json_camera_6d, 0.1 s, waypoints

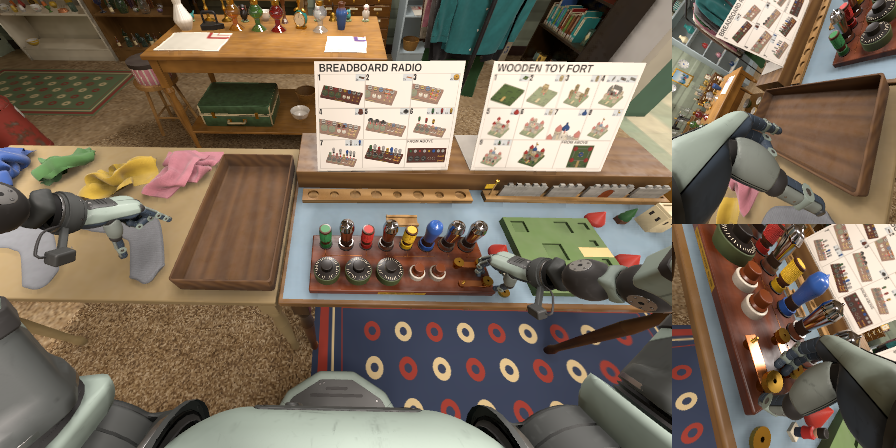R 375 137 626, -1 59 81, -49 -70 51, 34, tips 13 16 104, 20 62 105, 5 62 105, -8 33 55. L -376 22 505, 0 59 81, -52 69 -51, 61, tips 12 11 103, 13 -89 104, 5 -36 62, -9 -34 55. Base. Camera 1397, 1 -59 -80
{"right": {"position": [0.375, 0.137, 0.626], "rotation": [-0.871, 0.392, -0.295, -0.490, -0.704, 0.514], "gripper": 0.034, "thumb": [0.013, 0.016, 0.104], "index": [0.020, 0.062, 0.105], "middle": [0.005, 0.062, 0.105], "ring": [-0.008, 0.033, 0.055]}, "left": {"position": [-0.376, 0.022, 0.505], "rotation": [0.856, 0.417, -0.306, -0.517, 0.689, -0.507], "gripper": 0.061, "thumb": [0.012, 0.011, 0.103], "index": [0.013, -0.089, 0.104], "middle": [0.005, -0.036, 0.062], "ring": [-0.009, -0.034, 0.055]}, "base": [0.000, 0.000, 0.000]}

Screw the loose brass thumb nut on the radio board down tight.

{"right": {"position": [0.375, 0.138, 0.626], "rotation": [-0.370, 0.746, -0.554, -0.929, -0.302, 0.213], "gripper": 0.035, "thumb": [0.012, 0.016, 0.104], "index": [0.020, 0.063, 0.105], "middle": [0.005, 0.062, 0.105], "ring": [-0.008, 0.033, 0.055]}, "left": {"position": [-0.376, 0.022, 0.506], "rotation": [0.851, 0.422, -0.313, -0.525, 0.687, -0.502], "gripper": 0.061, "thumb": [0.012, 0.011, 0.103], "index": [0.013, -0.090, 0.104], "middle": [0.005, -0.036, 0.062], "ring": [-0.009, -0.034, 0.055]}, "base": [0.001, 0.000, 0.000]}
